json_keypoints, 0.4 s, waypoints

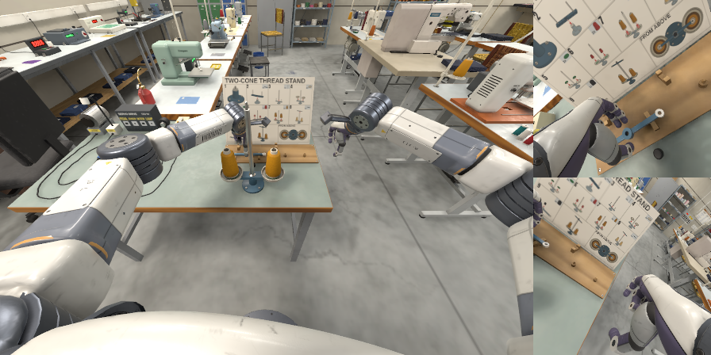R 681 -152 141, 0 0 -100, 99 15 0, 41, tips 15 8 117, 15 86 118, 6 44 74, -9 41 66, -22 39 59. L 730 193 46, -15 -2 -99, -98 -15 15, 35, tips 15 -22 124, 24 -72 125, 6 -72 125, -10 -40 66, -22 -39 60. Camera 128 12 558, 66 10 -74, 15 -99 0
{"right": {"points": [681.6, -152.0, 261.0, 650.9, -156.4, 141.0, 711.6, -147.3, 140.9], "thumb": [14.9, 8.2, 117.0], "index": [15.1, 85.6, 117.9], "middle": [6.1, 43.7, 73.9], "ring": [-9.5, 40.6, 65.8], "little": [-21.6, 38.8, 59.5]}, "left": {"points": [747.8, 195.2, 164.4, 703.2, 188.9, 49.8, 756.8, 197.3, 41.7], "thumb": [14.9, -21.8, 124.3], "index": [23.8, -71.6, 125.3], "middle": [6.3, -71.7, 125.0], "ring": [-9.8, -40.2, 66.4], "little": [-21.6, -38.7, 59.9]}}

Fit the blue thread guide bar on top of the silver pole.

{"right": {"points": [681.6, -152.0, 261.0, 650.7, -156.4, 141.1, 711.8, -147.3, 140.9], "thumb": [15.0, 8.1, 117.0], "index": [15.0, 85.4, 117.8], "middle": [6.1, 43.8, 73.1], "ring": [-9.5, 40.7, 65.9], "little": [-21.4, 38.7, 59.5]}, "left": {"points": [747.8, 195.4, 150.9, 710.6, 190.1, 35.2, 749.9, 196.3, 29.2], "thumb": [15.0, -29.3, 124.3], "index": [23.8, -62.9, 125.3], "middle": [6.3, -63.7, 125.0], "ring": [-9.6, -40.3, 66.4], "little": [-21.2, -38.8, 60.1]}}
